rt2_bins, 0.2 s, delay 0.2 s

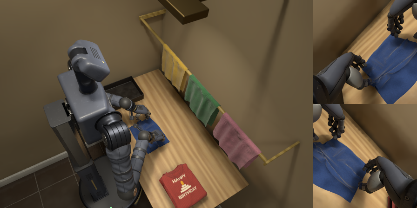R 348 -104 879, 0 0 -100, 98 21 0, 40, tips 15 20 124, 21 74 125, 4 75 125, -12 75 122, -28 77 109. L 355 79 881, 0 -2 -100, -97 25 -1, 41, tips 15 -20 124, 21 -75 125, 4 -76 125, -12 -75 122, -28 -77 109. Base. Camera -52 -693 2248, 33 49 -81, 86 -50 4

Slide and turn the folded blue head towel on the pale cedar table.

0 128 128 128 127 128 129 159 128 131 127 128 128 128 128 128 128 128 128 128 128 128 128 127 128 128 129 128 127 158 128 129 128 128 129 128 128 127 128 128 128 128 128 128 128 128 128 128
